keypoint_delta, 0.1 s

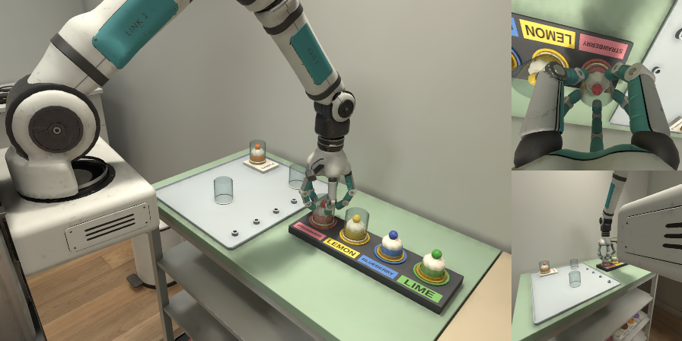R 173 501 816, 0 100 0, -5 0 100, 50, tips 0 -34 146, 32 -11 146, 20 26 145, -19 27 146, -32 -11 146. Base. Camera 581, 0 45 89, 100 0 0

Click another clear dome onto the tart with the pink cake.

R500501500499500495499500504t500498500i502500500m501501500r499502500l498500500 B500500500
